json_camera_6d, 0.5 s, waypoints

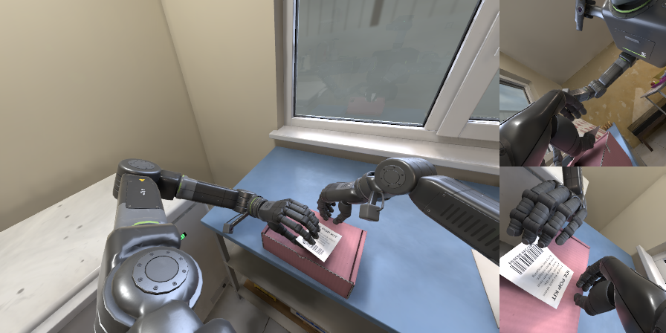R 233 146 498, 14 81 57, -68 -34 65, 10, tips 15 34 124, 21 60 125, 4 59 125, -13 60 122, -27 62 110. L 132 176 414, 75 59 -30, -13 58 81, 40, tips 17 -20 124, 21 -75 125, 4 -75 125, -12 -76 121, -28 -78 109. Base. Head 54 29. Camera 518, -12 -83 -55
{"right": {"position": [0.233, 0.146, 0.498], "rotation": [-0.717, 0.480, -0.506, -0.683, -0.341, 0.646], "gripper": 0.010, "thumb": [0.015, 0.034, 0.124], "index": [0.021, 0.060, 0.125], "middle": [0.004, 0.059, 0.125], "ring": [-0.013, 0.060, 0.122], "little": [-0.027, 0.062, 0.110]}, "left": {"position": [0.132, 0.176, 0.414], "rotation": [-0.646, 0.568, -0.510, -0.131, 0.576, 0.807], "gripper": 0.040, "thumb": [0.017, -0.020, 0.124], "index": [0.021, -0.075, 0.125], "middle": [0.004, -0.075, 0.125], "ring": [-0.012, -0.076, 0.121], "little": [-0.028, -0.078, 0.109]}, "base": [0.000, 0.000, 0.000], "head": [0.941, 0.502]}

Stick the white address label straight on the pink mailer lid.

{"right": {"position": [0.234, 0.149, 0.499], "rotation": [-0.716, 0.481, -0.506, -0.684, -0.338, 0.647], "gripper": 0.010, "thumb": [0.014, 0.034, 0.125], "index": [0.022, 0.060, 0.125], "middle": [0.004, 0.059, 0.125], "ring": [-0.013, 0.060, 0.122], "little": [-0.027, 0.062, 0.110]}, "left": {"position": [0.150, 0.166, 0.425], "rotation": [-0.646, 0.568, -0.510, -0.130, 0.576, 0.807], "gripper": 0.042, "thumb": [0.015, -0.018, 0.125], "index": [0.021, -0.075, 0.126], "middle": [0.004, -0.075, 0.126], "ring": [-0.012, -0.076, 0.121], "little": [-0.028, -0.077, 0.109]}, "base": [0.000, 0.000, 0.000], "head": [0.940, 0.502]}
